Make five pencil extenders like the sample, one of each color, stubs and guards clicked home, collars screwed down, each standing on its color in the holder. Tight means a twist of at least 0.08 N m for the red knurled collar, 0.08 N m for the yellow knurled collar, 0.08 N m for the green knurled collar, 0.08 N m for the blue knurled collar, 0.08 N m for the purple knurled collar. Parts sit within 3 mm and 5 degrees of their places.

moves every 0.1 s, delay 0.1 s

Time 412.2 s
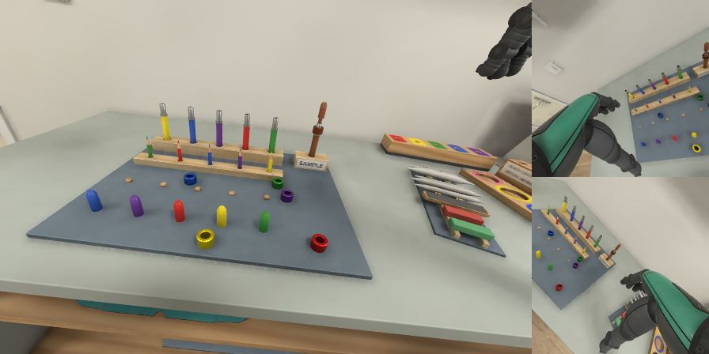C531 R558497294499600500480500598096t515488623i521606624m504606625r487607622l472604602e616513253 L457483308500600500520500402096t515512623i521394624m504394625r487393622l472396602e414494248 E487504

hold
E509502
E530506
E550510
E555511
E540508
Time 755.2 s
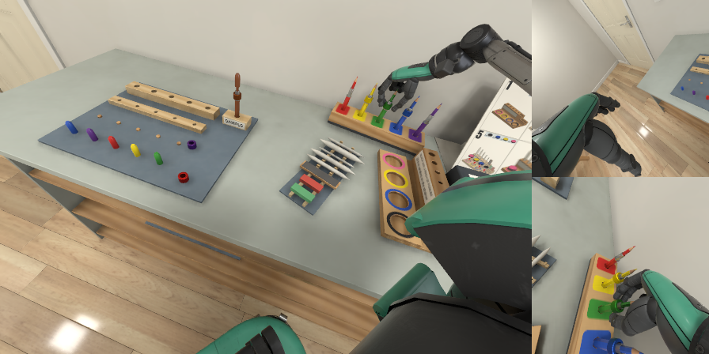C549 R602574396508599510424500565024t515527625i524565625m506566625r490540564l479538557e604533298 L384482274500600500575500434096t515512623i521394624m504394625r487393622l472396602e391494201 E468539

R499500499500484501500l500500501
Rl500500502
hold
Rt500501500
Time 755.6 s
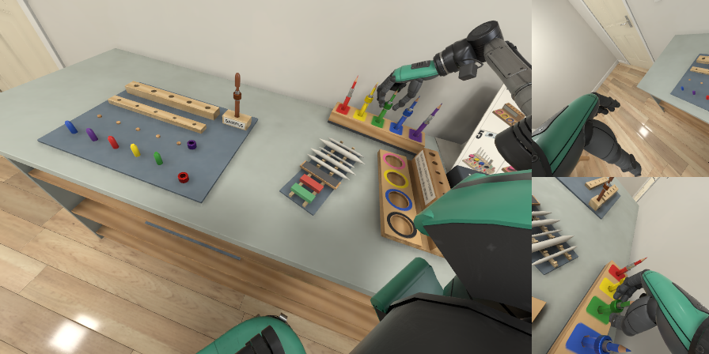C549 R602574396504599512412498547024t515527625i524565625m506566625r490540566l479539559e601534302 L384482274500600500575500434096t515512623i521394624m504394625r487393622l472396602e391494201 E468539

Rt500506500i500495500m500495500
R500499499500502500500
R500499500500514500500t500505500i500495500m500495500
R500500500500531499500t500500499i499500500
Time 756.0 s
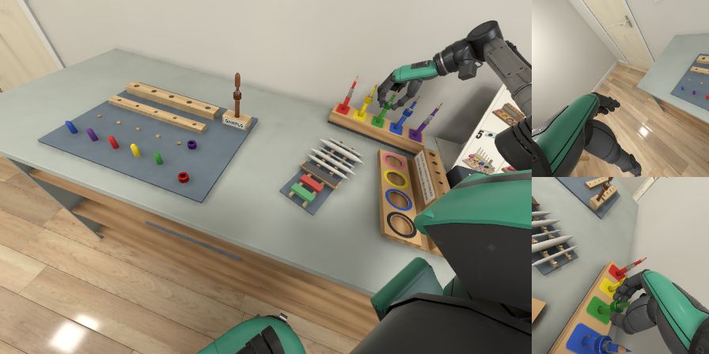C549 R602574396505599511413499550017t515530625i524562626m506563626r490540566l478539560e603533300 L384482274500600500575499434096t515512623i521394624m504394625r487393622l472396602e391494200 E468539

R499500499500542500500t500506498i499497499m500498499r500500499
R498500499500546500500t501510497i499495498m500497498r500500497l501501498
R498500501500547500500t502514497i499493498m500495498e511492481
R498499502501547500500t503512497m500495498r500500497l501501497
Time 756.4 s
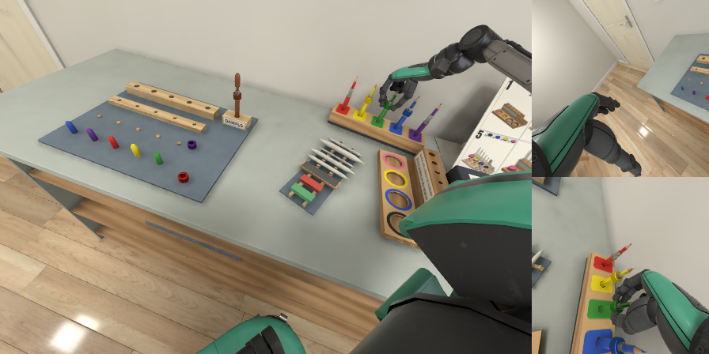C549 R602574396510599505456500590016t514531624i524562625m506562625r490540564l479539559e611528288 L384482274500600500575500434096t515512623i521394624m504394625r487393622l472396602e391494201 E468539

R499499502501547500500r500500497
R499499502500549499500r500500497l500500498
R499499502500551499500r500500497l500500498
R500499502501552499500
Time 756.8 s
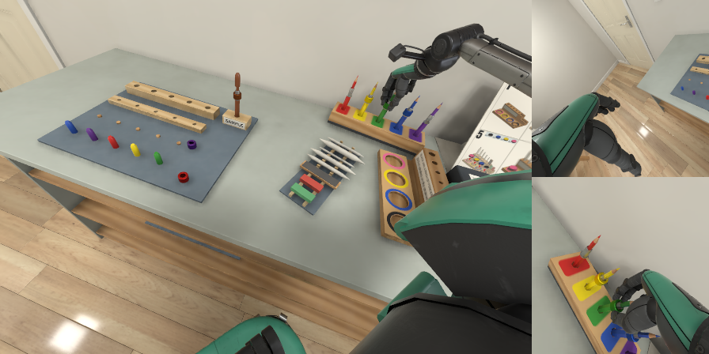C549 R601574396510599496524501597015t515532624i524563626m506562625r490540561l479540556e609529292 L384482274500600500575500434096t515512623i521394624m504394625r487393622l472396602e391494201 E468539

R500498502501552499500r500501497l500501498
R500498502500552499500
R500499501499548499500r500501497l500501498e463515539
R500499500499531499500
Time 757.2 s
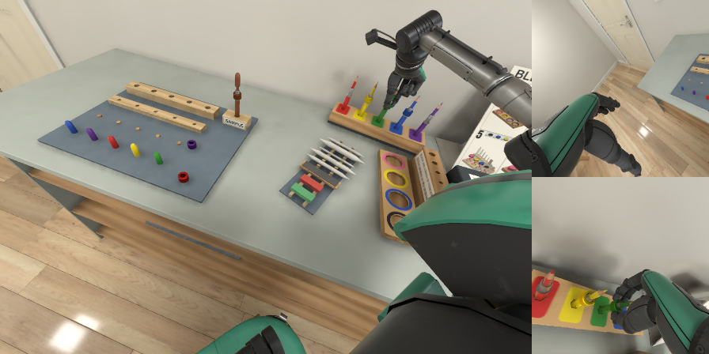C549 R601575396504599490583502556015t513532624i524561625m506562625r490541558l478541553e597536305 L384482274500600500575500434096t515512623i521394624m504394625r487393622l472396602e391494201 E468539

Rt506512497r500501498l500501498
R500499499500503499500
hold
Rm499494497r499502499
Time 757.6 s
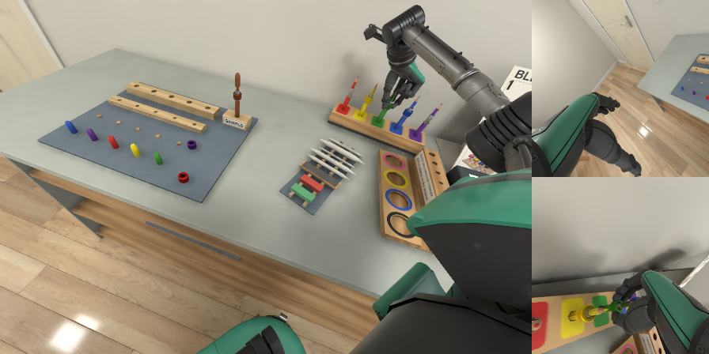C549 R601575396503599489592502539015t515532624i524561625m507563625r490542556l478542551e595537308 L384482274500600500575500434096t515512623i521394624m504394625r487393622l472396602e391494201 E468539

R500499500t502509498i499496499m499495498r499501500
R500499500500499500500t500503499i500499499m500498499r500500501
R500499500500494500500t500499500i500501500m501500500r501499500
R500499499500477500500t500498500i500502500m501501500
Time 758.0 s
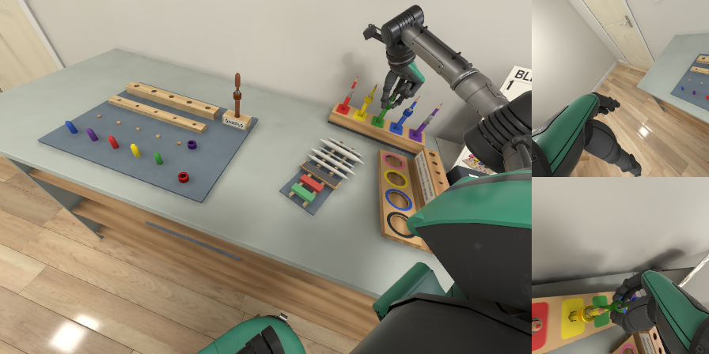C549 R601575396503599489591502541016t515532625i524561625m506563625r490542556l478542551e595537307 L384482274500600500575499434096t515512623i521394624m504394625r487393622l472396602e391494200 E468539

R500499498500460500500t500498500i500502500m500502500
R500499497500451500500t500498500i500503500m500503500
R500500498500448501500t500496500i500505500m500504500r500499502l500499501
R500500498500447501500m500503500r499499504l500500503
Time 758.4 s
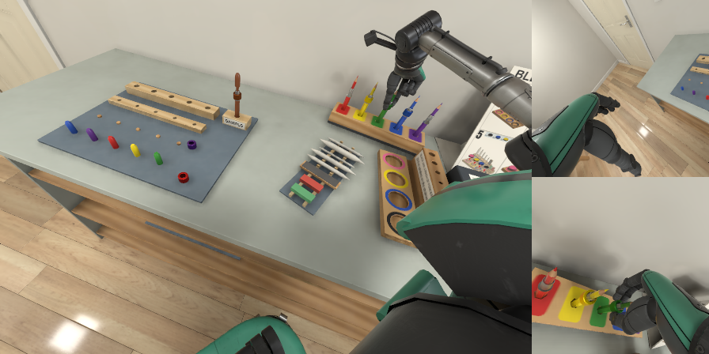C549 R601574396510599493555501584021t515529625i524564625m507566625r491542556l478542551e607531294 L384482274500600500575499434096t515512623i521394624m504394625r487393622l472396602e391494201 E468539

R500499498501451501500m500501500r499499507l500499504
R500499499501469501500l501497504
R501499500501488501500r500500504l501498504
Rr500499503
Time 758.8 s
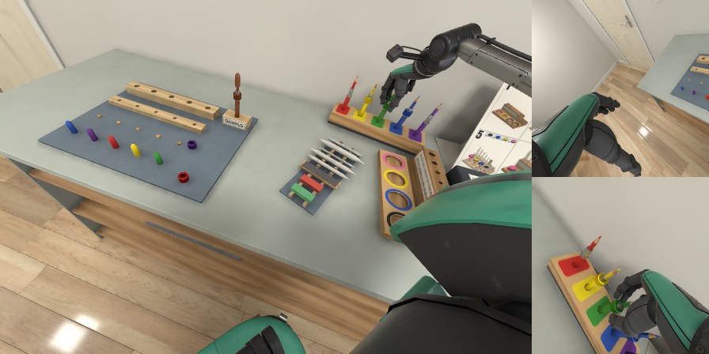C549 R601574396512599500502500600027t515526625i524568625m507568625r490541563l478540556e611527288 L384482274500600500575499434096t515512623i521394624m504394625r487393622l472396602e391494201 E468539

Rr500500502l500500502
Rt500504500i499497500m500497500r500500502l500500502
R500500499500501500500t500506500i499495500m500495500
R499500499500503500500m500494500
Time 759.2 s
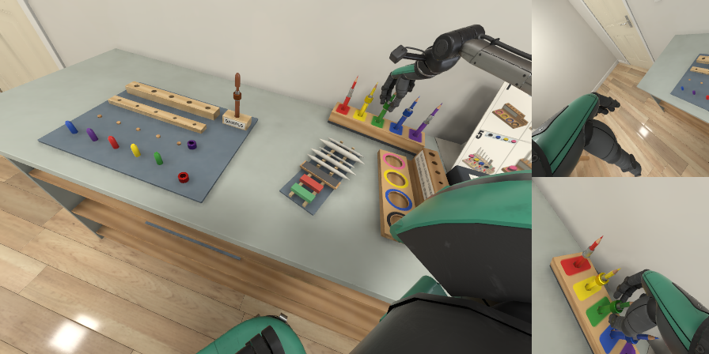C549 R601574396511599500502500600024t516528625i524566625m507566626r490540565l478539559e611527288 L384482274500600500575499434096t515512623i521394624m504394625r487393622l472396602e391494201 E468539

R499500500500509500500t499505500i500495500m500494500
R500500500500516500500t499500500i500495500m500499500
R500500501500519500500i500495500
R500500501500519500500t501507498i500498499m499496498
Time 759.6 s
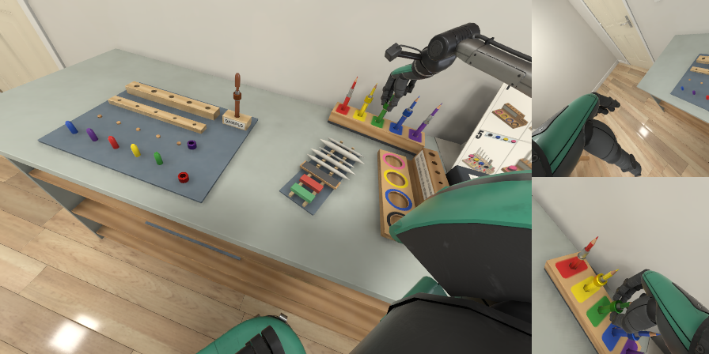C549 R601574396511599498518500598018t515529625i524561626m507563626r490540566l478539559e610528290 L384482274500600500575500434096t515512623i521394624m504394625r487393622l472396602e391494201 E468539

R500500500500519500500t502516496i499497498m499492497r500500498l500500498
R500500500500519500500t502518495i499496498m499492497r500500497l501500497
R500499500500518500500t502516495i499495498m500491497
R500499500499518499500t502514495i499494498r500500497l501501497
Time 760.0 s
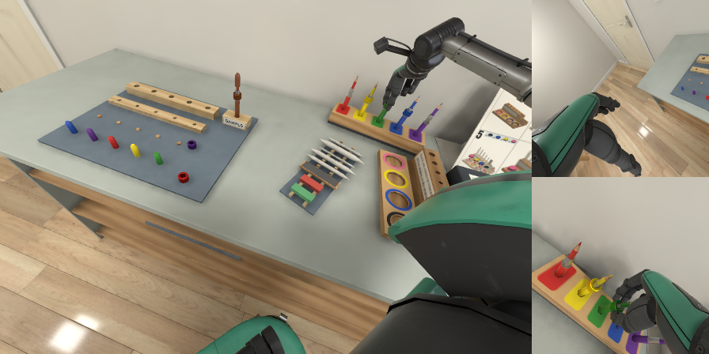C549 R601575396509599495544500590015t514533625i524561625m506563626r490540564l479539557e608530293 L384482274500600500575500434096t515512623i521394624m504394625r487393622l472396602e391494201 E468539

R500499500499519499500m500490496r500500497
R500499500500519500500t503514496i499493498l500500498
R500499500500519500500t505516495m499489495r500500497l500500498
R500499500500518500500t506518494i498492498m499488495l500500498
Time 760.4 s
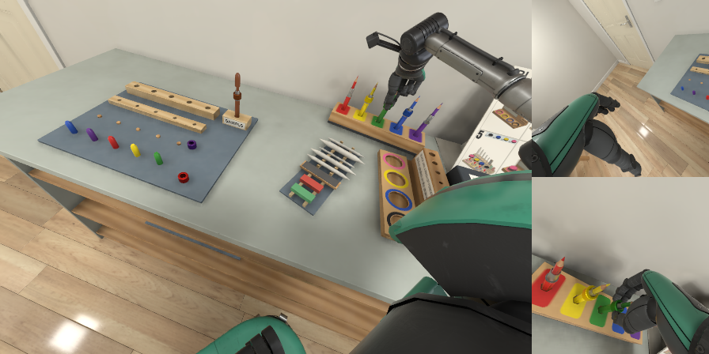C549 R601575396507599492567501575014t512533624i524560625m506562626r490540561l479540554e604534299 L384482274500600500575499434096t515512623i521394624m504394625r487393622l472396602e391494200 E468539

R500499500500514500500t507519494r500501497l500501498
R500499500500509500500i498492497l500501498
R500499499499507499500r500501498
R500499499499507500500l500501499e495499505
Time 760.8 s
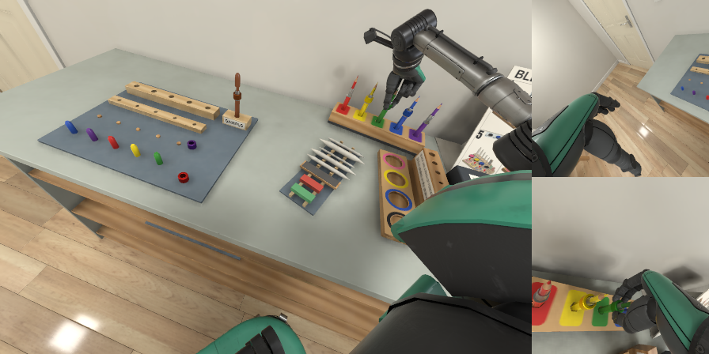C549 R601575396505599491579501562013t512533624i524560625m506562626r490541558l478541552e600536302 L384482274500600500575499434096t515512623i521394624m504394625r487393622l472396602e391494200 E468539

R500499499500507500500
R500499499500506500500t508519493r499501499
R500499499500506500500
R500499499500507500500
